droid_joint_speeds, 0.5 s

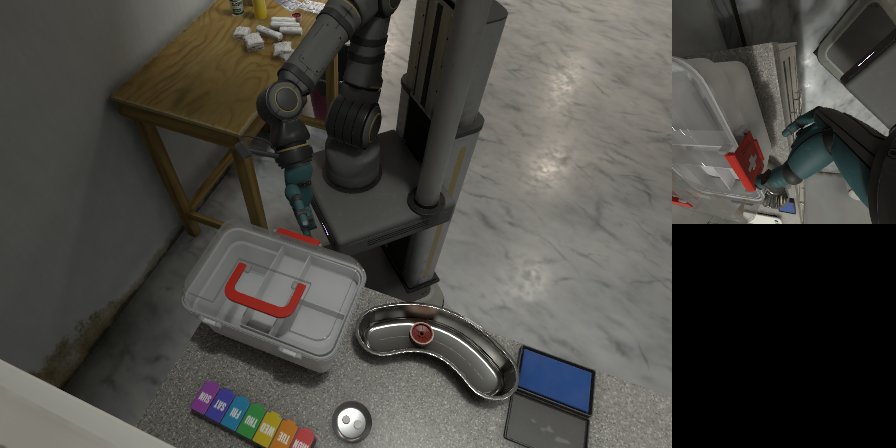R joints -40 -28 -7 135 43 52 112, 266 280 91, 12 98 -14, -12 -13 -98, 43, tips 13 0 105, 13 74 106, 6 37 62. Torso joints 426. Camera 381 700 699, -22 -55 -80, -92 38 -1

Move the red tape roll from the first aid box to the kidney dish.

[0.06, -0.12, 0.05, -0.60, -0.21, 0.57, 0.49, 0.25, 0.000, -0.005, -0.001, 0.000, 0.016, -0.003, 0.000, 0.000, 0.000, 0.000]
